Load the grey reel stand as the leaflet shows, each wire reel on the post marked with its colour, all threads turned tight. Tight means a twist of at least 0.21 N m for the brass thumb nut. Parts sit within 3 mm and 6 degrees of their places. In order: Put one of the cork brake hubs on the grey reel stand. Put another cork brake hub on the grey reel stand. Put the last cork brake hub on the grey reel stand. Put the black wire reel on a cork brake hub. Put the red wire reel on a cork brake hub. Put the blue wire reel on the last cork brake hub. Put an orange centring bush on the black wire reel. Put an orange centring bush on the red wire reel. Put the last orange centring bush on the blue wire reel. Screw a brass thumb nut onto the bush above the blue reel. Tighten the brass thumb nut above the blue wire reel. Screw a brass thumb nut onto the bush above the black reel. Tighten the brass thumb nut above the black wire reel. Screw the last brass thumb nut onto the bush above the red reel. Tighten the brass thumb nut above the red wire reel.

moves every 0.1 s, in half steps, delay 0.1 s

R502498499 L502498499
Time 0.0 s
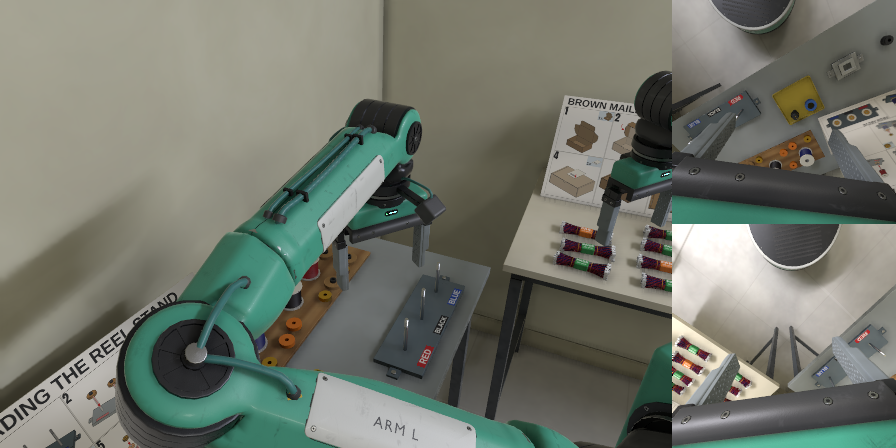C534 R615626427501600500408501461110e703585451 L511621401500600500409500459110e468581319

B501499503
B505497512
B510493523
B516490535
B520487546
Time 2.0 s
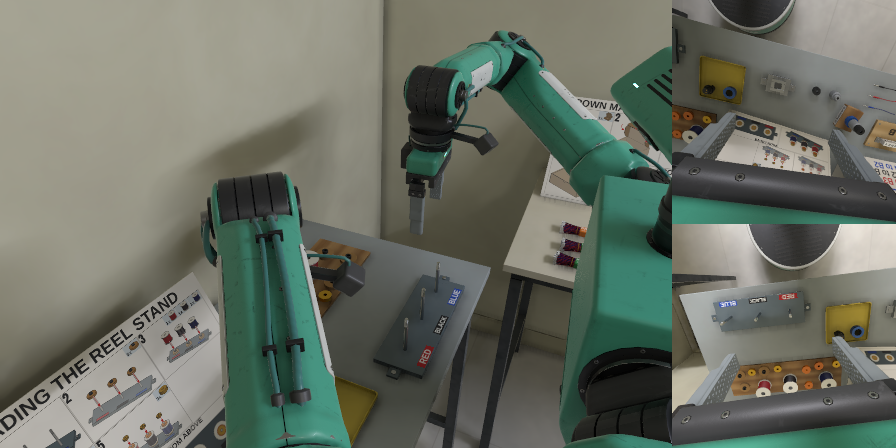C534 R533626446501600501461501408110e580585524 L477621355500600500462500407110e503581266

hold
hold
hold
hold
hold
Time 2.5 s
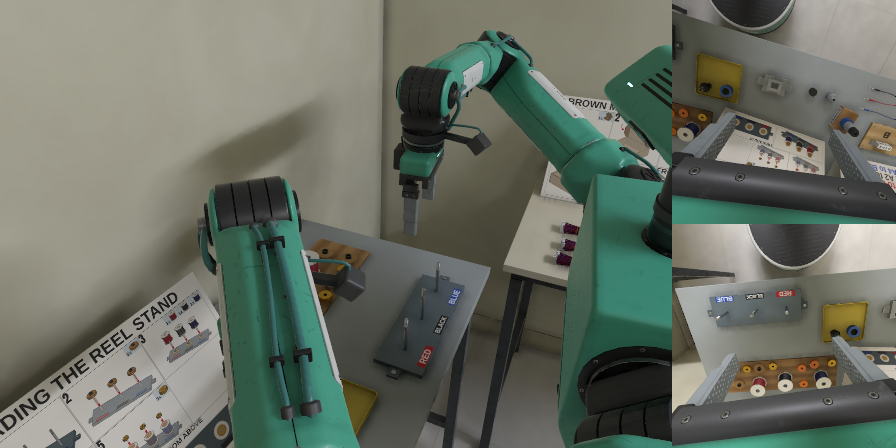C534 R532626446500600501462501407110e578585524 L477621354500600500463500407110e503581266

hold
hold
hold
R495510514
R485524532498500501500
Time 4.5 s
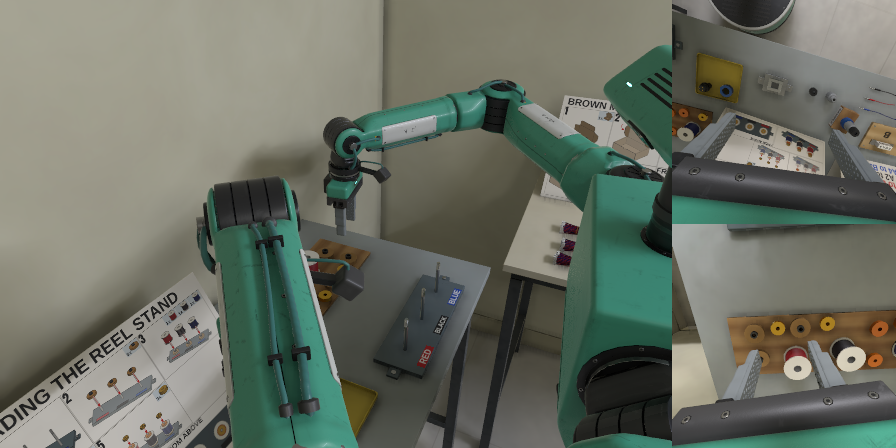C534 R499674510500600499466499406056e588615536 L477621354500600500463500407110e503581266

R457562582
R458560579
R461558571
R471550551
R482538529
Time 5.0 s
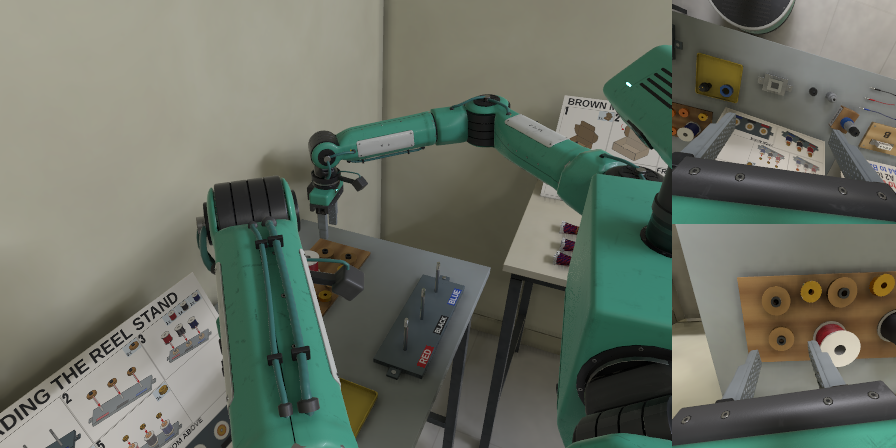C534 R489690529501600499467499406056e581622533 L477621355500600500463500407110e503581266

R491520512
hold
hold
R502496499
hold
hold
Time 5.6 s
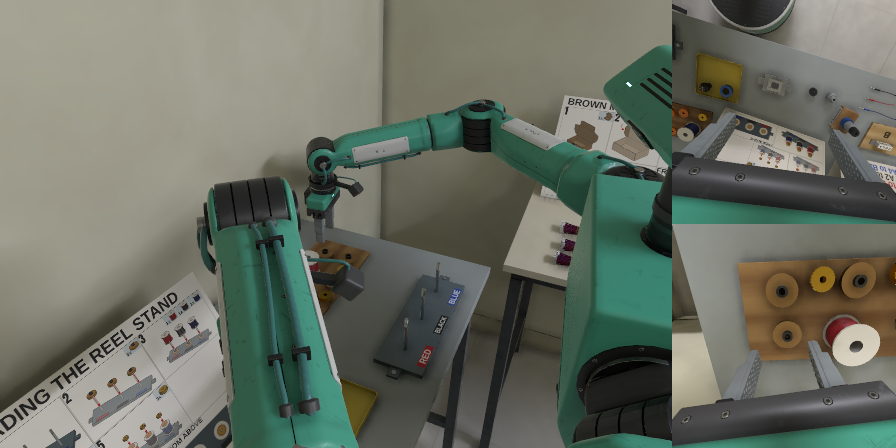C534 R488693531500600500467500406056e580624533 L477621354500600500463500407110e503581266

R502496499
hold
R502496499
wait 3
R499510493
R499526488
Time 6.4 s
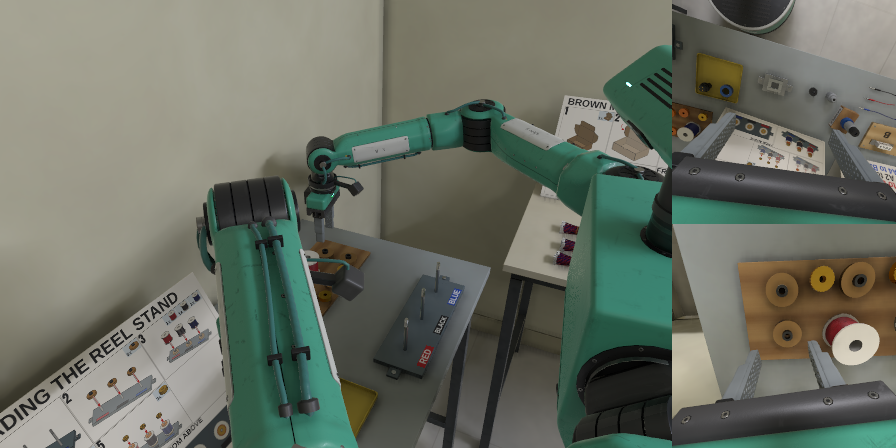C534 R487694530500600500467499406056e579624533 L477621354500600500463500407110e503581266

R499546493
R500560497
R502556499
R502540499
R503520500
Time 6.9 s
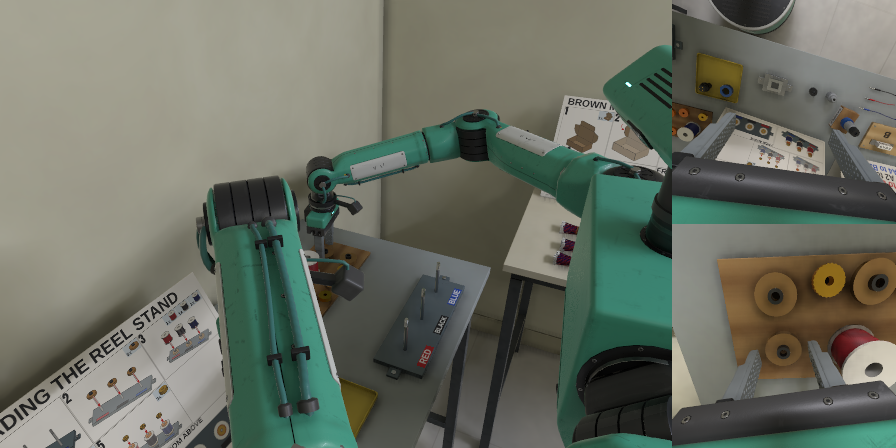C534 R487707529500600499467499406056e577630532 L477621354500600500463500407110e503581266

R504508499
hold
R502498499
R502498499500498500474
hold
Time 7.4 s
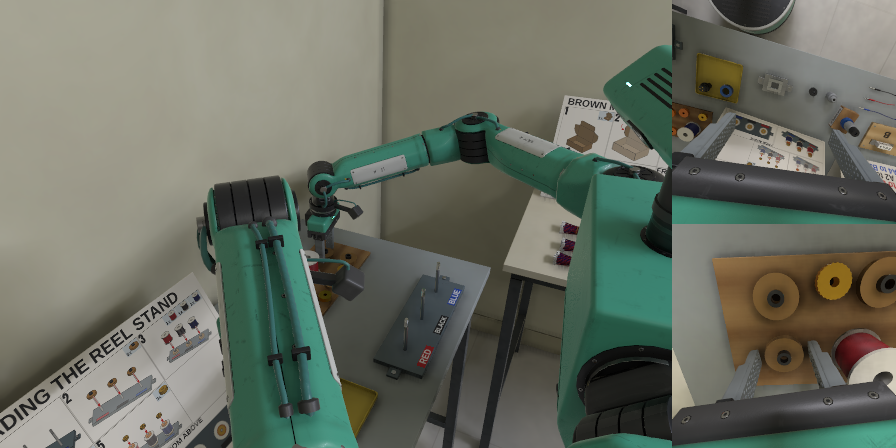C534 R487708529500600500467499406046e577630532 L477621354500600500463500407110e503581266

hold
hold
R502494499
R502478499e494488499
R503458498e498476501
R515432490
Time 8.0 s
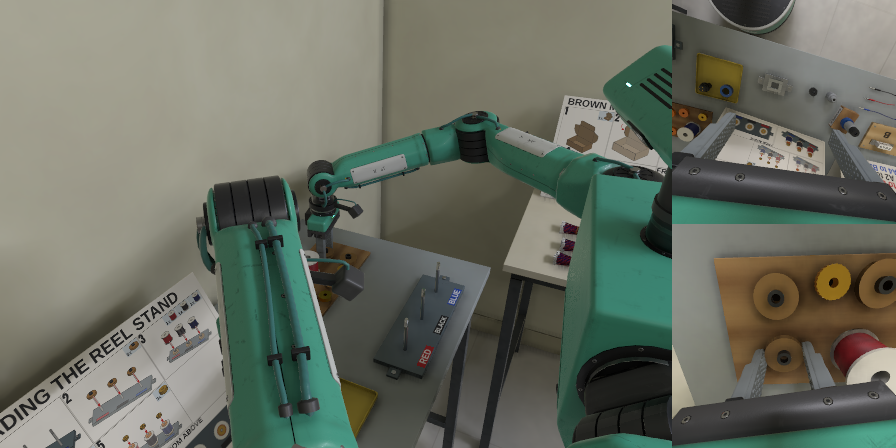C534 R487705529500600500468500405043e578628532 L477621354500600500463500407110e503582266

R531414481
R557426466
R578450454
R592468446
R593476443499498498500
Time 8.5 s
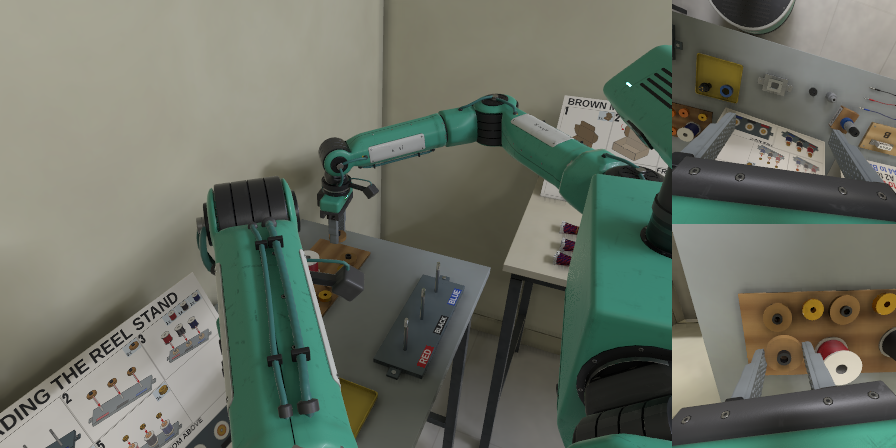C534 R500689521499600500468500405043e593621538 L477621354500600500463500407110e503581266

R594480442
R594480442499498498500e561490510
R594480442
R594480442499498498500
R594480442
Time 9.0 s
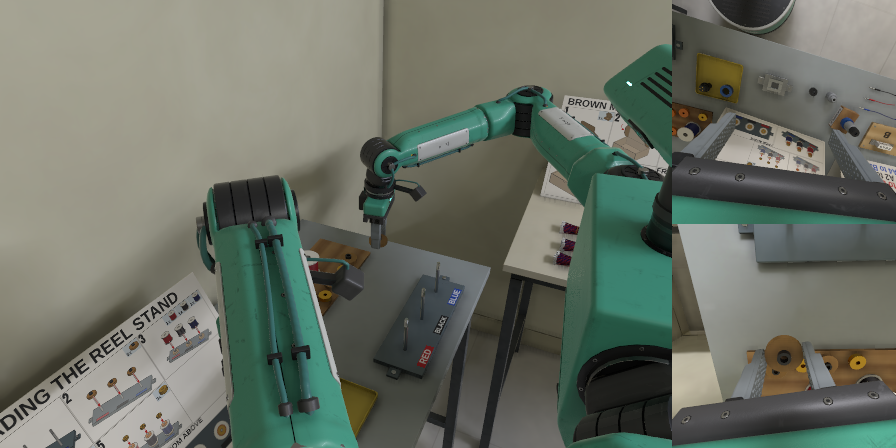C534 R525684506499600500469500405043e612619541 L477621354500600500463500407110e503581266

R593482443
R591484444500498500500
R582488449
R563498461
R540510474
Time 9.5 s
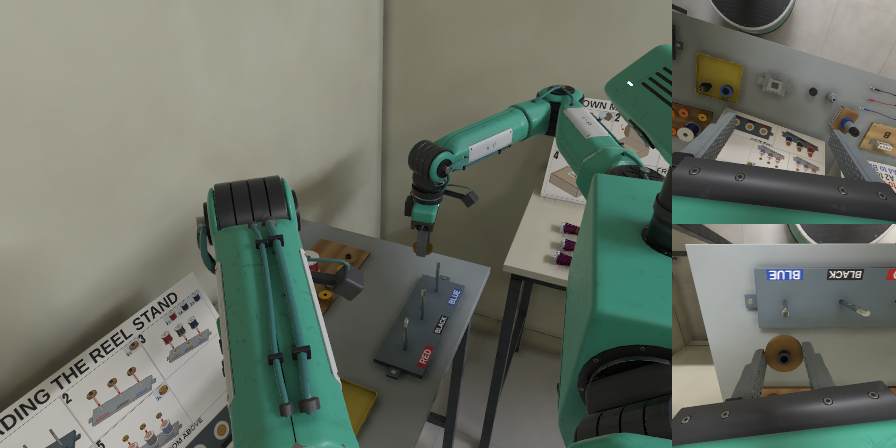C534 R547680492499600500470500404043e627620541 L477621354500600500463500407110e503581266

R520510487
hold
hold
hold
R508506497
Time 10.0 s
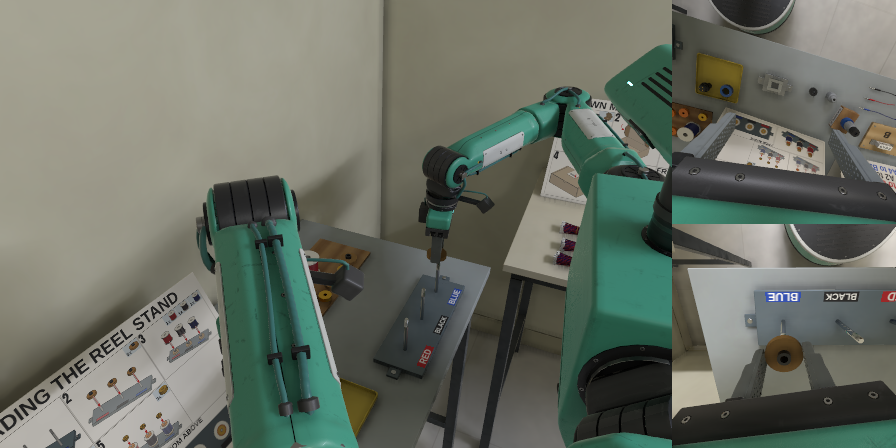C534 R551681490499600500470500404043e628621541 L477621354500600500463500407110e503581266

R513512495
R510514497
R504512499
R502510499
R500508497e493494501 Le500500500
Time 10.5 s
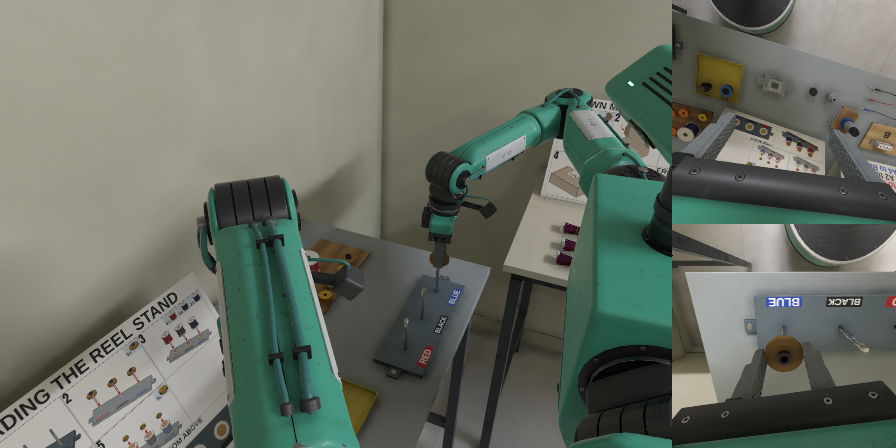C534 R553685489500600500470500404043e629622541 L477621354500600500463500407110e503581266

R502508499
R502506499
R502504499
hold
hold
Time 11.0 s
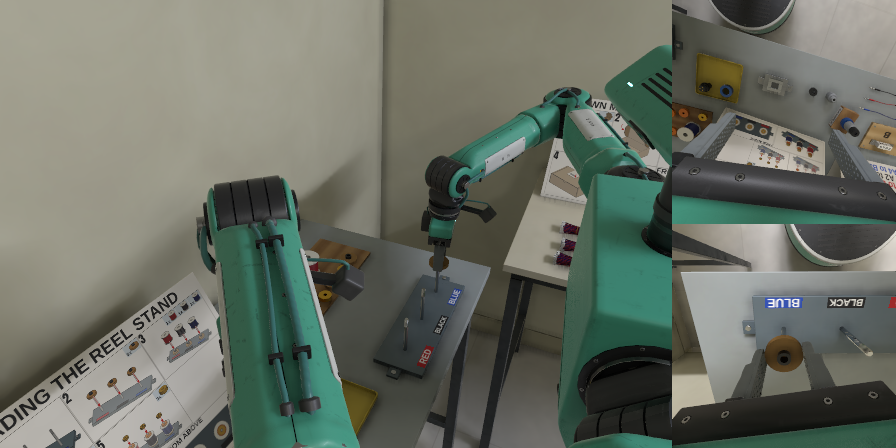C534 R553687489499600500470500404043e629621541 L477621354500600500463500407110e503581266

hold
R502516499
R502540499
R503564500
R504578499
R503570498500500500500
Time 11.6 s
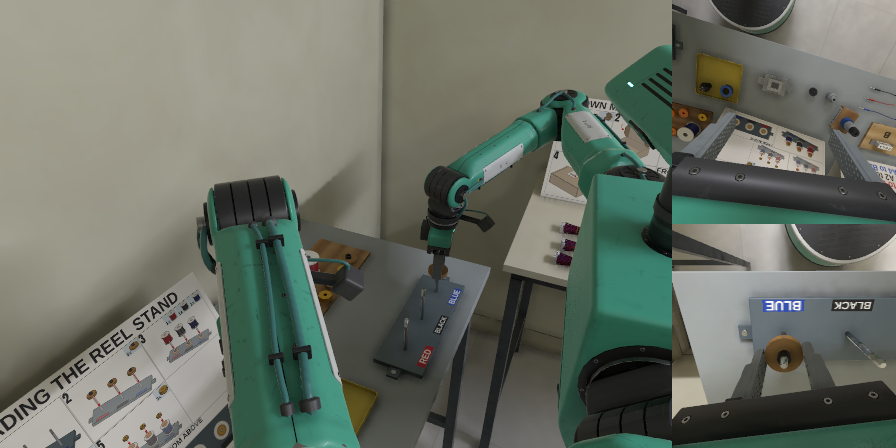C534 R553697489500600500470500404042e627624541 L477621354500600500463500407110e503581266

R502552499
R502528499
R502512499
hold
hold
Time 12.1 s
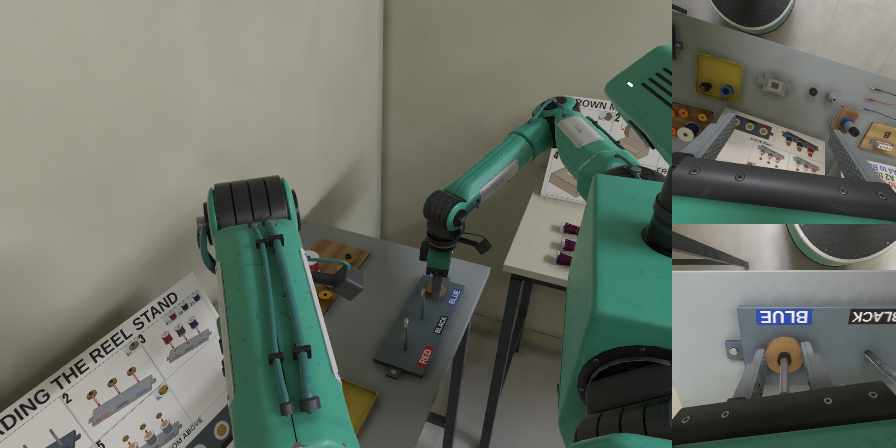C534 R553707489500600500470500404040e625627541 L477621354500600500463500407110e503581266

hold
R502498499500500500518
hold
hold
hold
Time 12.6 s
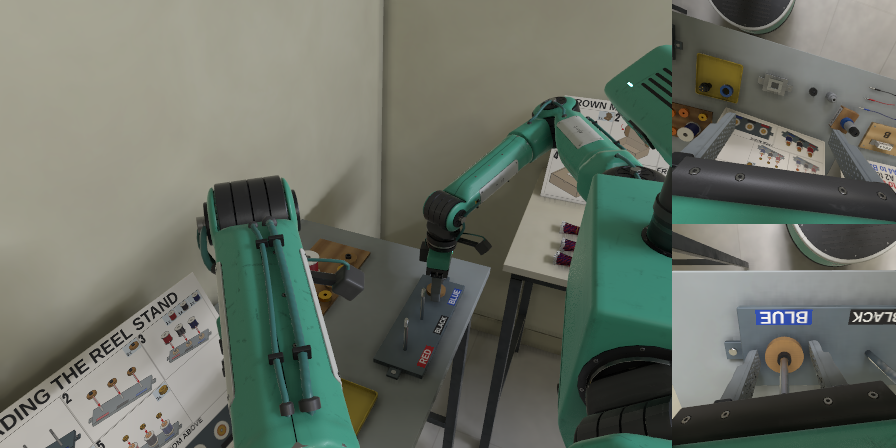C534 R553707489500600500470500404058e625627541 L477621354500600500463500407110e503581266

R502488499
R503470500
R500442503
R494414505
R477410516500504500497e493472501
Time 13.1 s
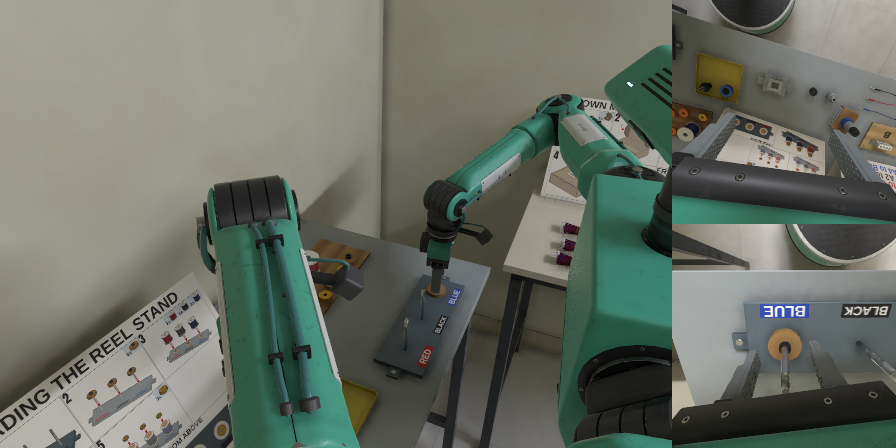C534 R552695490500600500470500404058e628624541 L477621354500600500463500407110e503581266

R449432535500514500497e471474502 Le500496503
R425462551500524500500
R414488559500530500500
R410502563500532500500
R411508562500532500500
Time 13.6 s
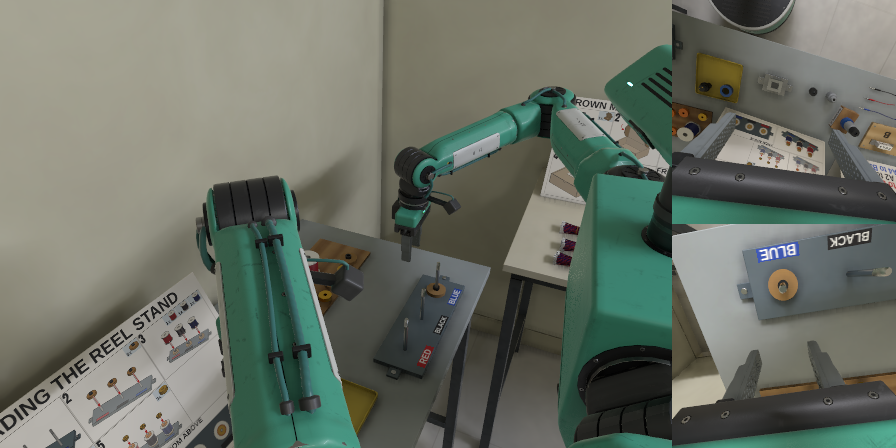C534 R533687503500600499451500413055e617621541 L477621355500600500463500407110e504581266

R411508562501532502500e432498495
R408508561501534502500e431496493
R411510562501532502500e429500490
R414512559501530502500
R430516550501524502500
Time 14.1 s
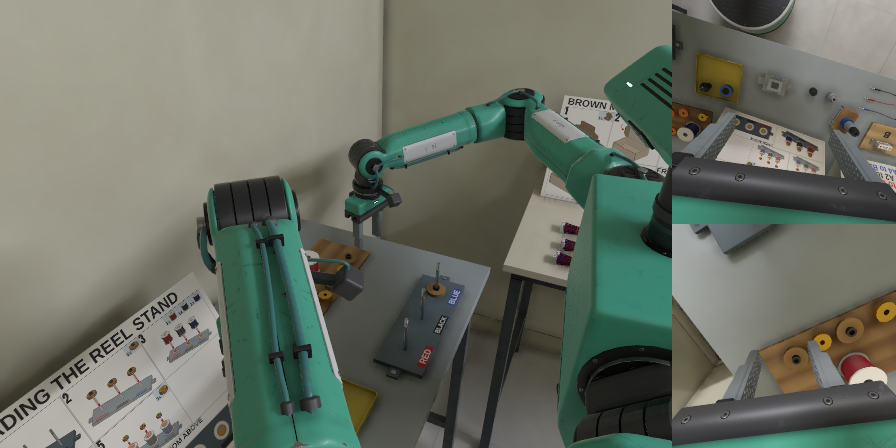C534 R509690519500600499428500431055e599621539 L477621354500600500463500407110e504581266

R453520534
R475520520
R491510507
hold
hold
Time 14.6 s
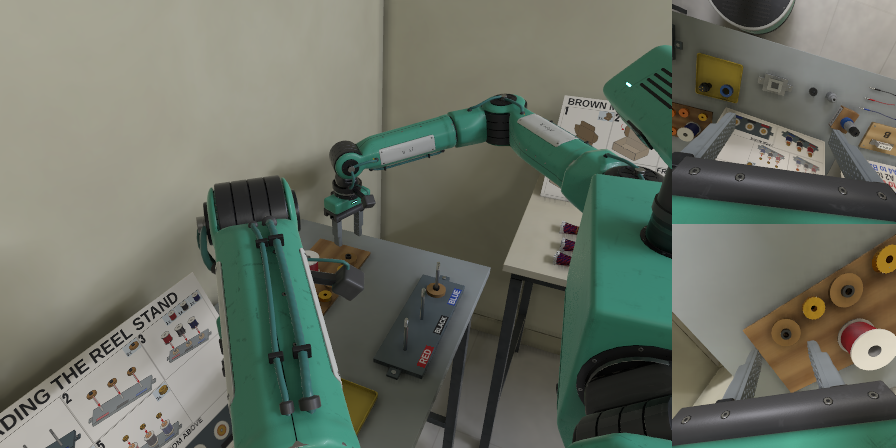C534 R502693524500600499425500434055e593622538 L477621354500600500463500407110e504581266

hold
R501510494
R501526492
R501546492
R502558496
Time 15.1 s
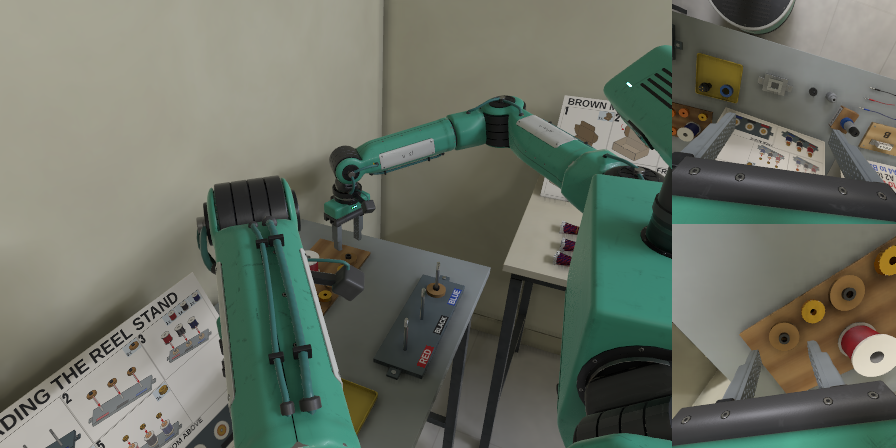C534 R502699523500600500425500434055e592625537 L477621354500600500463500407110e504581266

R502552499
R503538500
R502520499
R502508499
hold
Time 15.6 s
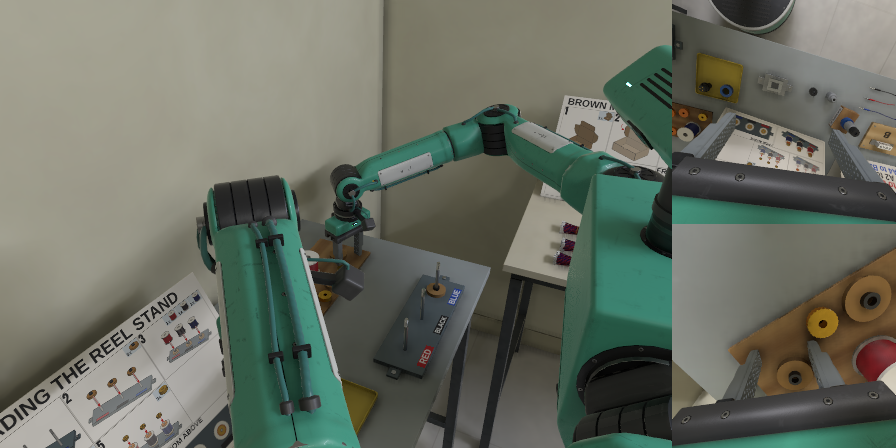C534 R502708523500600500425500434055e591628537 L477621354500600500463500407110e504581266

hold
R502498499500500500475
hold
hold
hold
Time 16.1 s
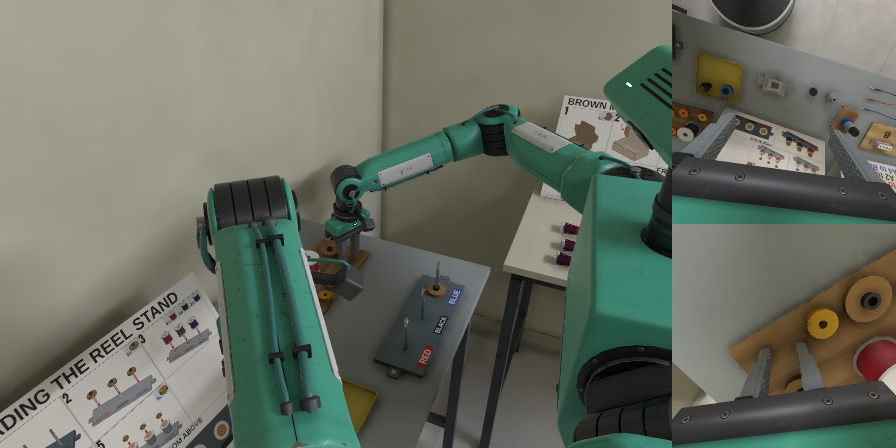C534 R502708523500600500425500434030e590628537 L477621354500600500463500407110e504581266

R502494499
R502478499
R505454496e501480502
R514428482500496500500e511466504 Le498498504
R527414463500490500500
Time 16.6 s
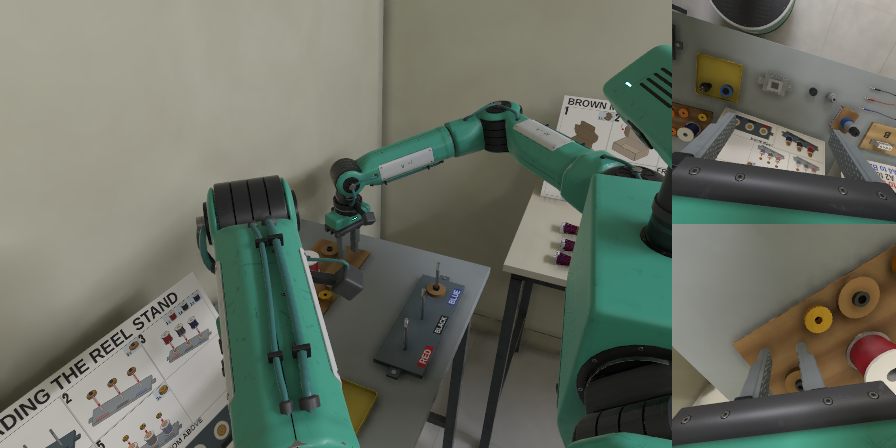C534 R503700522500600500425499434030e592624538 L477621355500600500463500407110e504581266

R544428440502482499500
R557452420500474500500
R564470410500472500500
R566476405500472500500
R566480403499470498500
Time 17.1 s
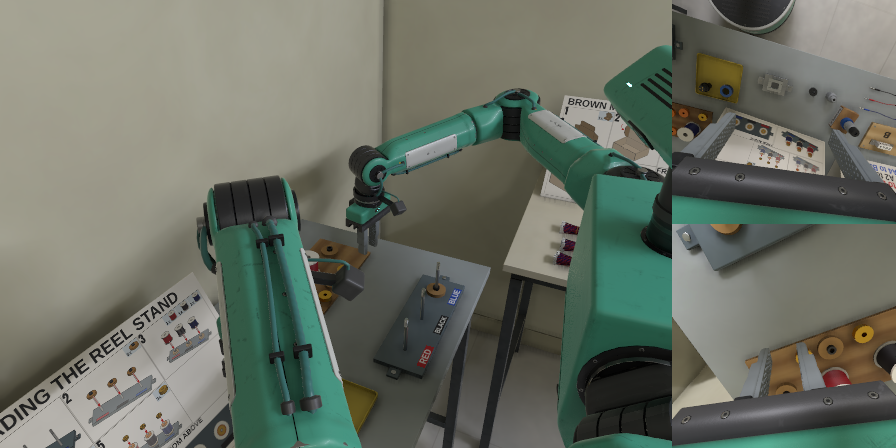C534 R517687502499600501441500419030e601620540 L477621354500600500463500407110e504581266

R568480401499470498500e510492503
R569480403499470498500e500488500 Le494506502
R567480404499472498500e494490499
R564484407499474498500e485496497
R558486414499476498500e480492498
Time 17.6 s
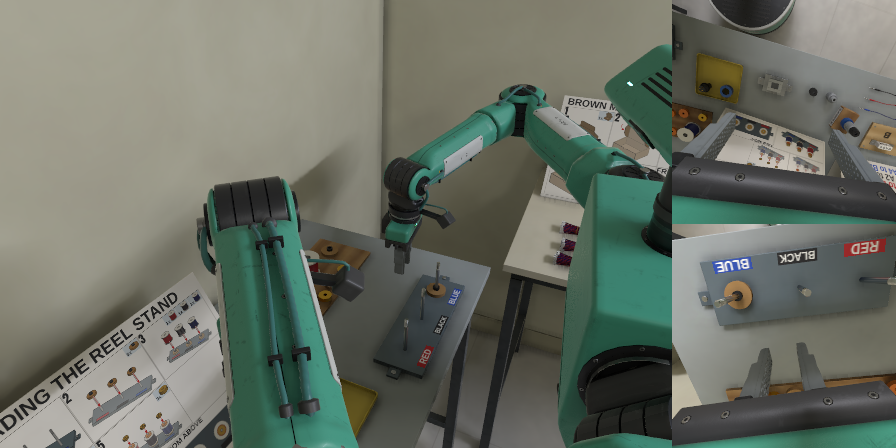C534 R534682477499600500464500407030e601618540 L477621354500600500463500407110e503581266

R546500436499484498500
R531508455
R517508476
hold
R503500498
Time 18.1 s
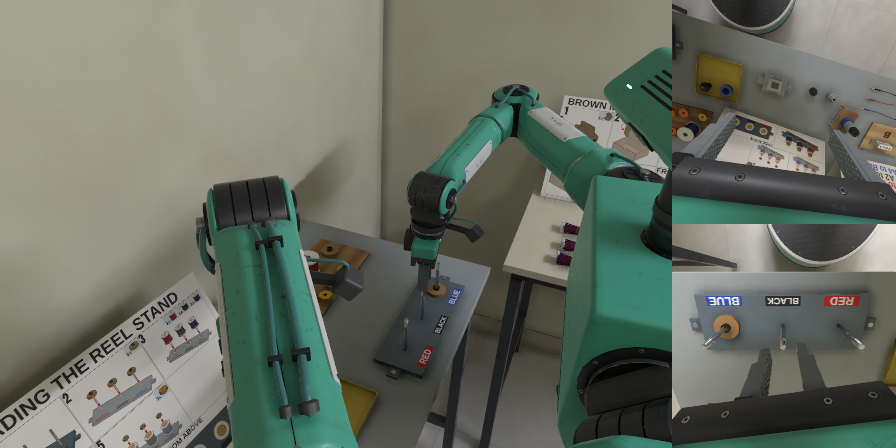C534 R541683467500600500471500404030e598618539 L477621354500600500463500407110e503582266

hold
R501500502
R491500515
R479502529500500500526
R461504551
R449506568
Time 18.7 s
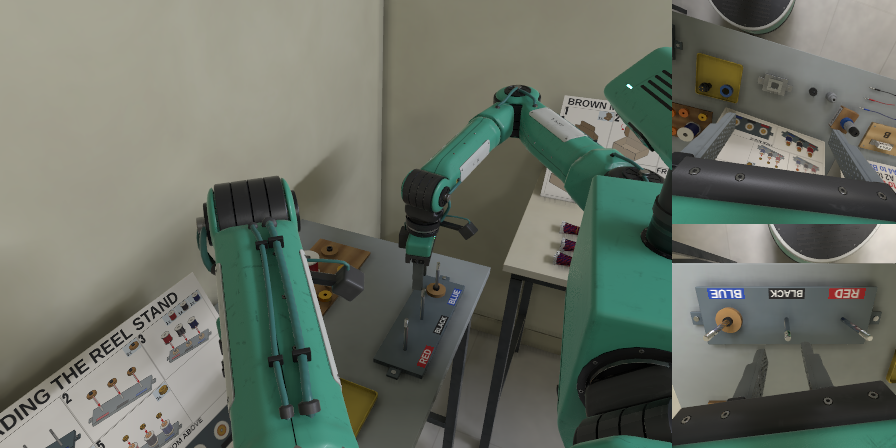C534 R536683473500600500471500404056e600618539 L477621354500600500463500407110e503582266

R440508580
R439508581501500502500e501500502
R437508582e490498497
R437508582e485498497
R439508581
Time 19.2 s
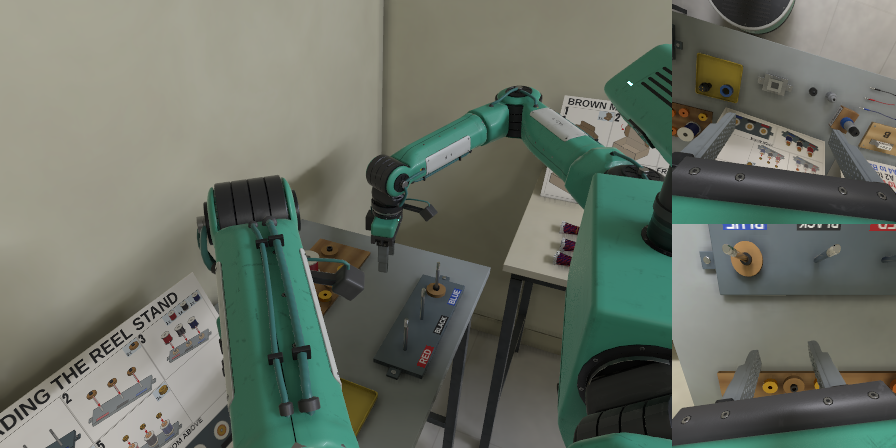C534 R520686494500600499471500404056e600619539 L477621354500600500463500407110e503582266

R437504582
R439508581
R439508581
R438508579
R438506579
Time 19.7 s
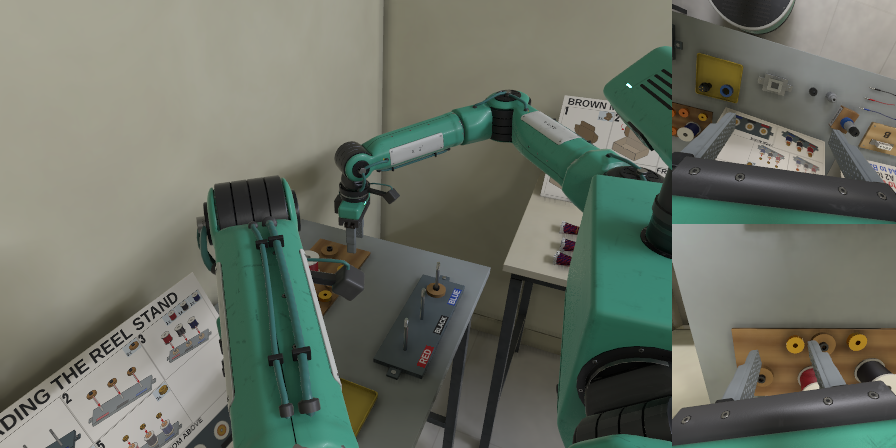C534 R503688516500600499471499404056e592621537 L477621354500600500463500407110e503581266

R441510577
R446514570e451506483
R461518551e458504485
R475518530
R490512513
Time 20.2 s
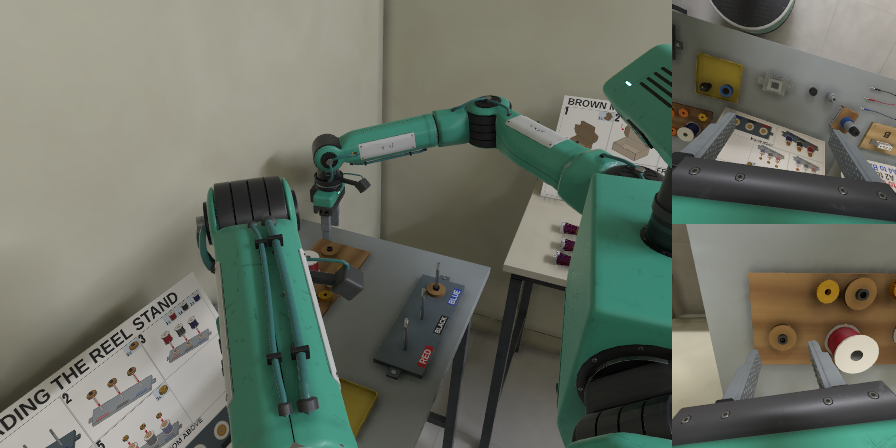C534 R490693532500600499471499404056e582622534 L477621354500600500463500407110e503581266

hold
hold
hold
R500512497
R500528497
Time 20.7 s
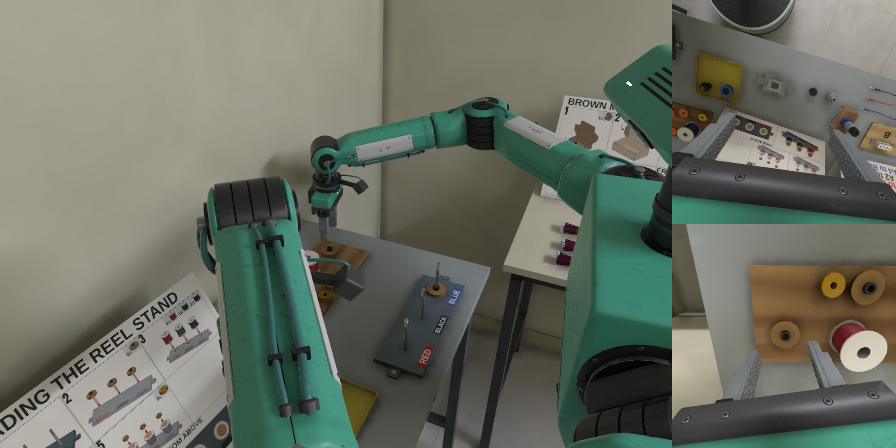C534 R490694532500600500471500404056e581623534 L477621354500600500463500407110e503581266

R502546496
R502556496
R503552498
R502536499
R502518499
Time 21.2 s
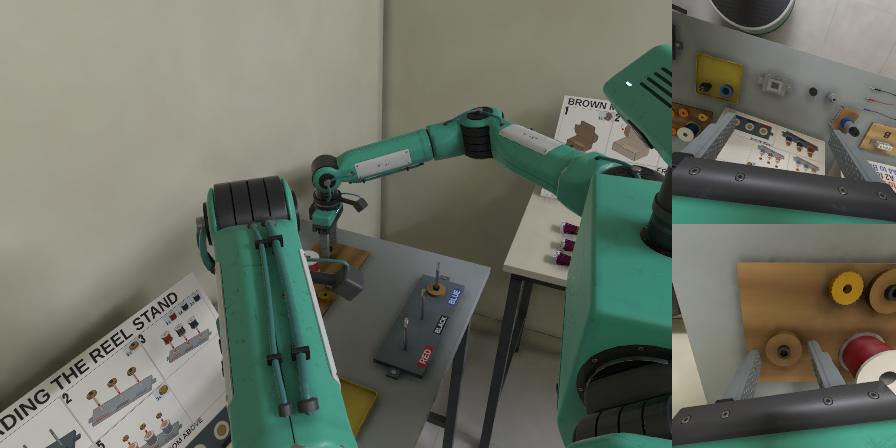C534 R490707532500600500471500404056e580629533 L477621354500600500463500407110e503581266

R502508499
hold
hold
R502498499500500500474
hold
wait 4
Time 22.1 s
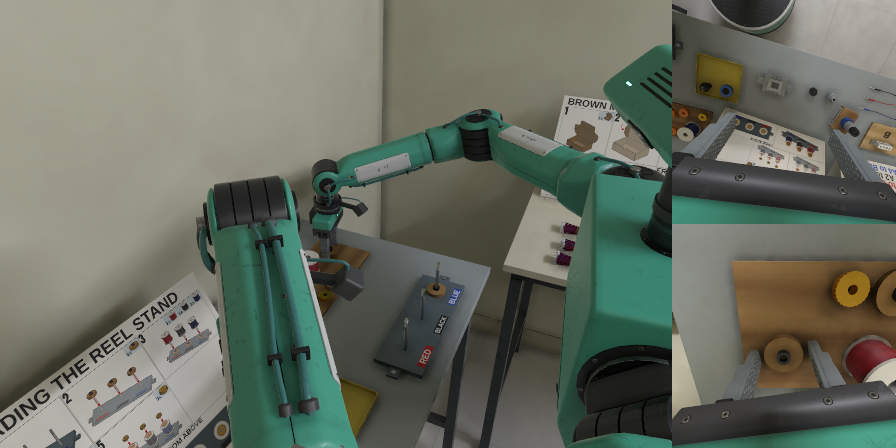C534 R490708532500600500471500404046e580629533 L477621354500600500463500407110e503581266

hold
hold
R503494500
R503480500
R503460498
R510434487
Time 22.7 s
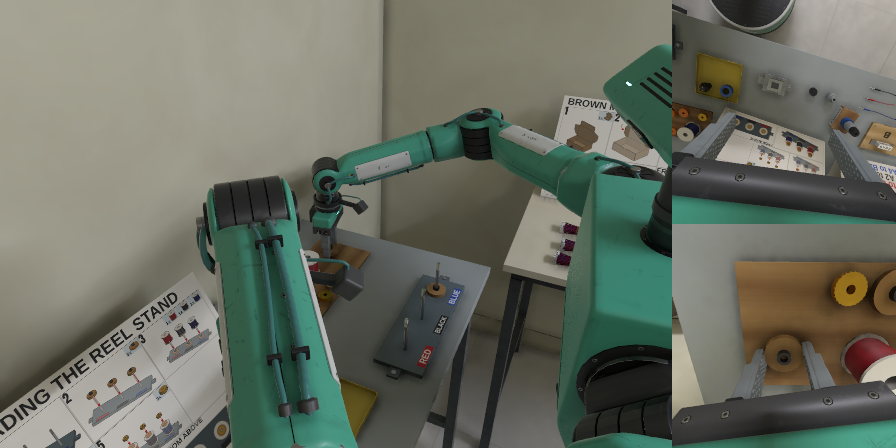C534 R490704532500600500471500404043e580628533 L477621354500600500463500407110e503581266

R520418474
R539428452
R554450433
R562470421e540480512
R566480418
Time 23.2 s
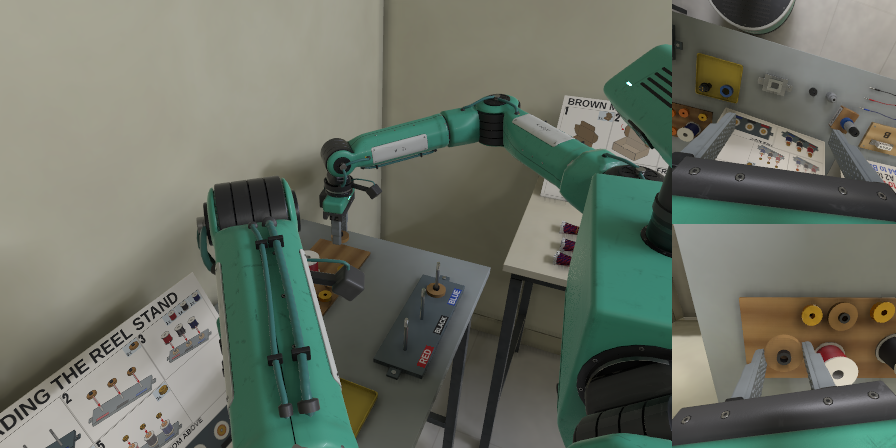C534 R500689518499600500471500404043e590621537 L477621354500600500463500407110e503581266

R567484417
R567484417
R566484415
R566484415
R566486415
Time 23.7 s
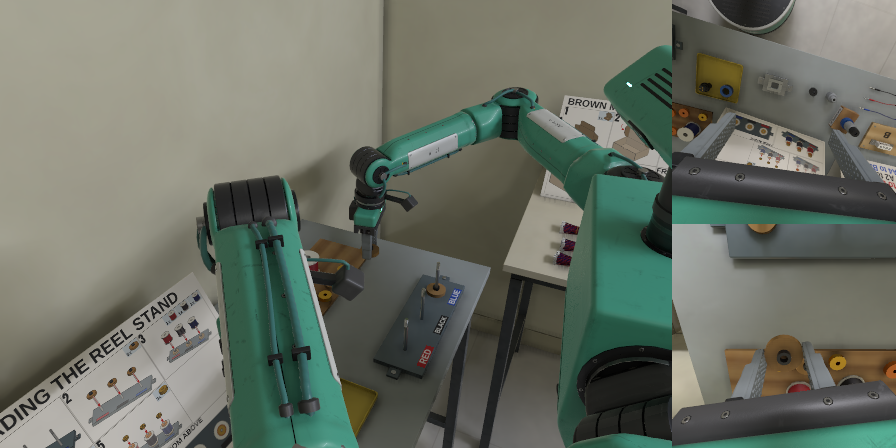C534 R518685497499600500471500404043e599619539 L477621354500600500463500407110e503581266

R568486414e508492501
R566486415e503486500
R564484417e493492498
R562486421e492494499
R557492427
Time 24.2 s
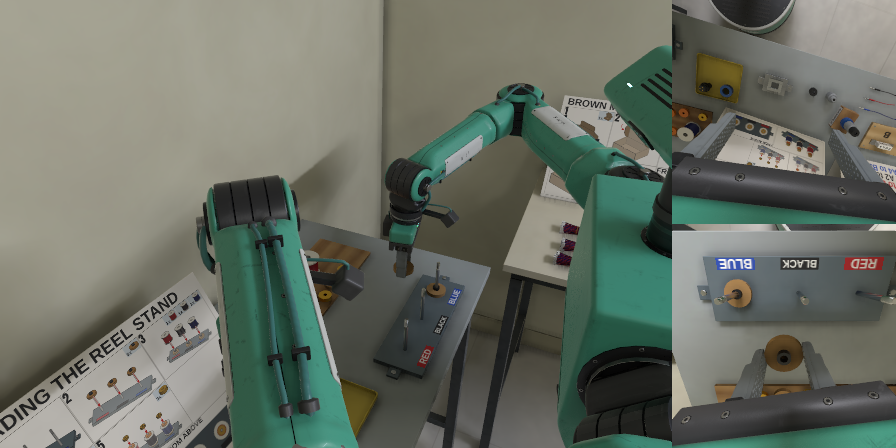C534 R534681475499600500471500404043e600617539 L477621354500600500463500407110e503581266

R545504444
R527510463
R515510483
hold
hold
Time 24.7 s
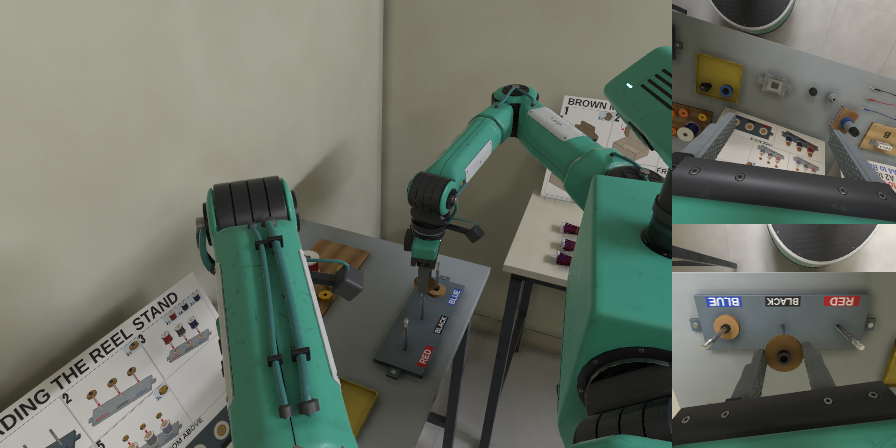C534 R541683467500600500471500404043e598618539 L477621354500600500463500407110e503581266

hold
hold
hold
R502500499
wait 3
R501506502
R500512503
R501512502
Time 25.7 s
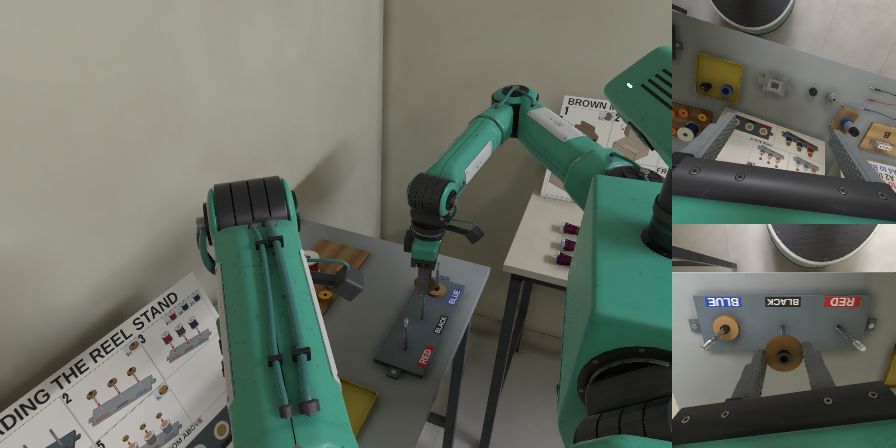C534 R541684467500600500471500404043e598618539 L477621354500600500463500407110e503581266

R503510500
R502510499
R502508499
hold
hold
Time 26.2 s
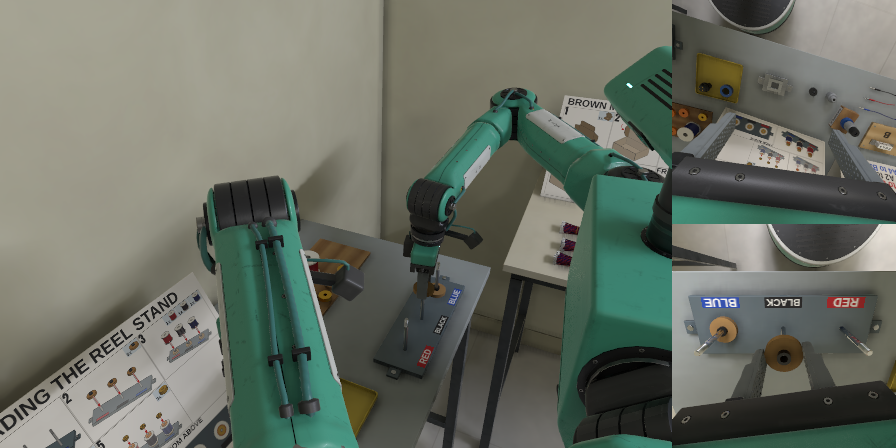C534 R541687467500600500471500404043e598620539 L477621354500600500463500407110e503581266

hold
R503518500
R503540500
R502566499
R502578499
R503570500e489528496
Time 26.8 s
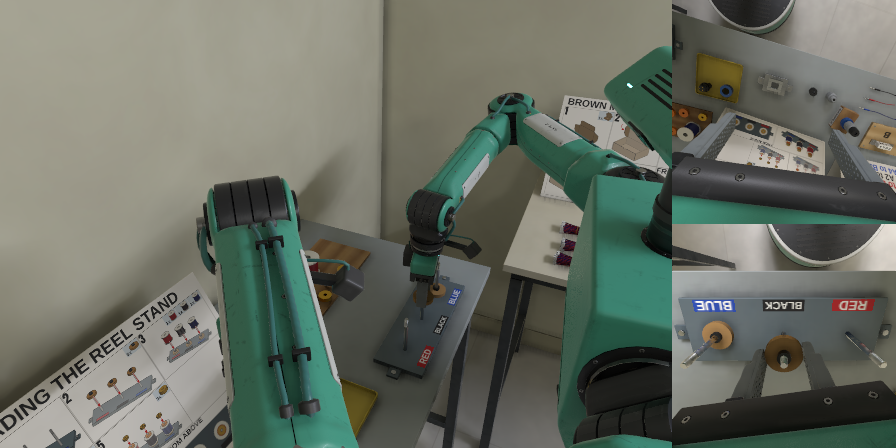C534 R541697467500600500471500404042e596626539 L477621354500600500463500407110e503581266

R503550500
R502528499
R502514499
hold
hold
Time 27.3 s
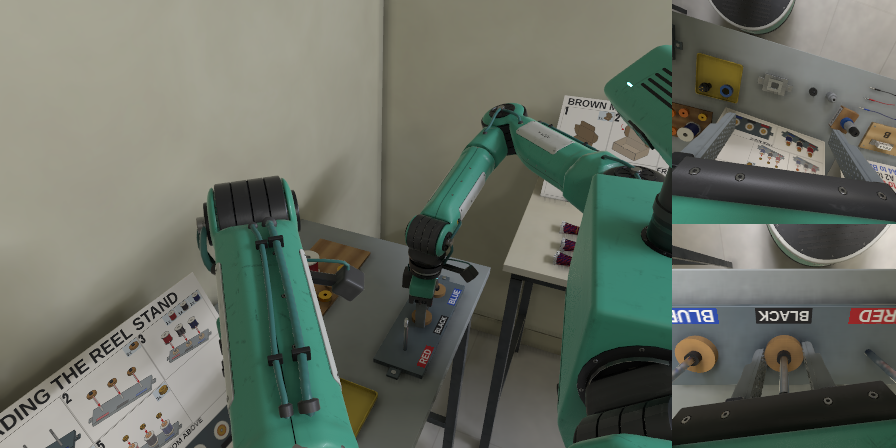C534 R541707467500600500471500404042e595629538 L477621354500600500463500407110e503581266

R503500500500500500516
hold
hold
R502498499
R502494499
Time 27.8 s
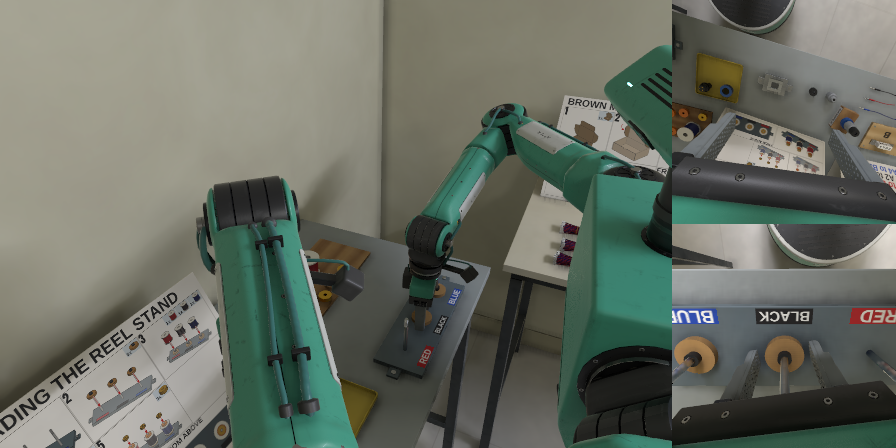C534 R541707467500600500471500404058e595629538 L477621354500600500463500407110e503581266

R502478499
R500458500
R497430502
R491410507500500500497
R467418523500494500500
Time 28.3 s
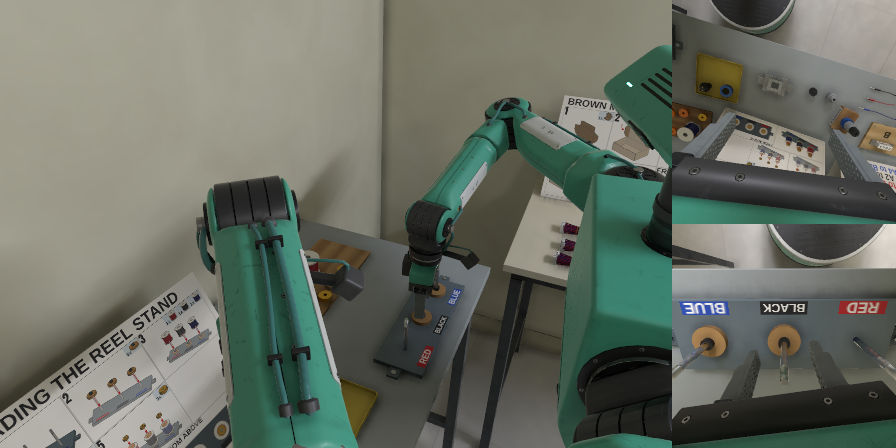C534 R540694468500600500471500404055e597623539 L477621354500600500463500407110e503581266

R442442540500486500500e494470499
R423472555500480500500e479478493
R416496561500476500500
R411508562500476500500
R413510561501476502500
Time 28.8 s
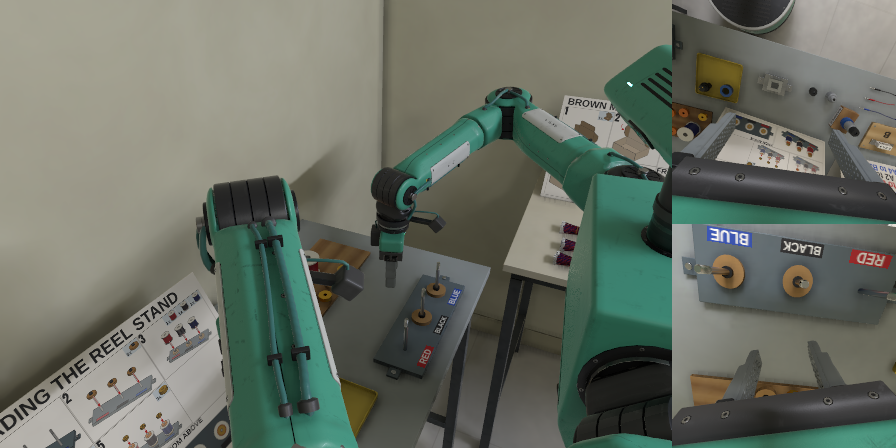C534 R520687482500600499488499401055e593619538 L477621354500600500463500407110e503581266

R413510561501474502500
R414508562501474502500
R417510560501478502500e454502483
R423514555501480502500
R442518540501488502500
